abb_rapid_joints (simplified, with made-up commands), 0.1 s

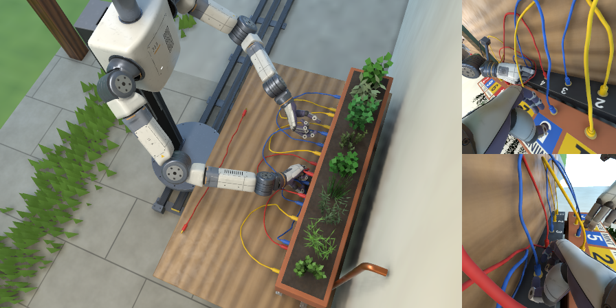R joints 39 24 -39 54 91 -34 -124, 730 -199 34, 77 -3 -64, 3 100 0, 18, tips 17 23 108, 17 71 107, 6 42 73, -10 41 63, -21 39 60. L joints 46 15 -60 81 16 -38 -79, 707 -18 169, 99 4 -16, 6 83 55, 27, tips 15 -26 124, 24 -68 125, 6 -68 125, -10 -40 66, -21 -39 59. Torso joints 780. Base. Camera 746 -736 1422, -23 37 -90, 94 32 -10
T_ROB_R: MoveAbsJ [38.8,24.5,-38.7,53.8,90.7,-34.1,-124.3], v10, fine, tool0;
T_ROB_R: g_MoveTo 18.1;
T_ROB_R: Set_thumb [16.9,23.5,107.8];
T_ROB_R: Set_index [16.8,70.6,107.3];
T_ROB_R: Set_middle [6.5,42.5,72.8];
T_ROB_R: Set_ring [-9.7,40.7,63.3];
T_ROB_R: Set_little [-21.4,39.2,59.6];
T_ROB_L: MoveAbsJ [45.8,15.1,-60.2,80.8,15.9,-37.9,-78.7], v10, fine, tool0;
T_ROB_L: g_MoveTo 26.6;
T_ROB_L: Set_thumb [14.7,-26.0,124.1];
T_ROB_L: Set_index [23.8,-67.6,125.2];
T_ROB_L: Set_middle [6.0,-67.6,125.0];
T_ROB_L: Set_ring [-9.5,-40.4,65.7];
T_ROB_L: Set_little [-20.9,-38.6,59.1];
Set_torso [780.3];
Set_base [0.0,0.0,0.0];

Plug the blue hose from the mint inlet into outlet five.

T_ROB_R: MoveAbsJ [37.2,29.3,-41.8,62.1,88.7,-32.4,-116.8], v400, fine, tool0;
T_ROB_R: g_MoveTo 17.9;
T_ROB_R: Set_thumb [17.2,25.3,105.9];
T_ROB_R: Set_index [16.6,72.5,107.3];
T_ROB_R: Set_middle [5.7,43.2,74.1];
T_ROB_R: Set_ring [-9.7,40.7,65.3];
T_ROB_R: Set_little [-21.0,38.7,61.3];
T_ROB_L: MoveAbsJ [45.7,15.1,-60.2,81.0,15.7,-38.1,-78.7], v10, fine, tool0;
T_ROB_L: g_MoveTo 26.7;
T_ROB_L: Set_thumb [14.5,-25.6,123.9];
T_ROB_L: Set_index [23.8,-67.7,125.1];
T_ROB_L: Set_middle [6.1,-67.7,124.8];
T_ROB_L: Set_ring [-9.6,-40.5,65.6];
T_ROB_L: Set_little [-20.7,-38.7,58.6];
